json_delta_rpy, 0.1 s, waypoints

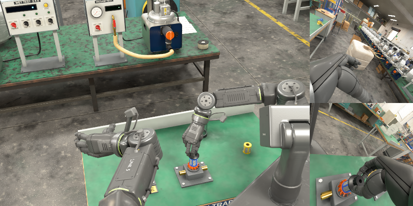R 479 -182 126, 2 1 -100, -20 98 0, 21, tips 12 23 104, 19 56 105, 5 56 105, -9 36 47, -18 36 43. L 505 210 446, 84 -42 -34, -42 -90 8, 81, tips 13 10 103, 18 -89 104, 3 -89 105, -11 -90 102, -24 -88 86. Base. Camera -161 595 1058, 61 -55 -57, -69 -72 -3

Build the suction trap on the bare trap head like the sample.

{"right": {"position": {"x": 0.1, "y": 0.1, "z": -0.3}, "rotation": {"roll": 0.2, "pitch": -0.1, "yaw": -3.6}, "grip": 0.07, "thumb": {"thumb_x": 0.1, "thumb_y": 13.5, "thumb_z": -4.1}, "index": {"index_x": -0.1, "index_y": -4.3, "index_z": -0.9}, "middle": {"middle_x": 0.0, "middle_y": -8.0, "middle_z": -3.0}, "ring": {"ring_x": 0.3, "ring_y": -0.3, "ring_z": 0.1}, "little": {"little_x": 0.6, "little_y": -0.9, "little_z": 0.0}}, "left": {"position": {"x": 0.0, "y": -0.8, "z": 0.1}}, "base": {"forward": -0.3, "left": -0.1, "turn_left": 0.0}}
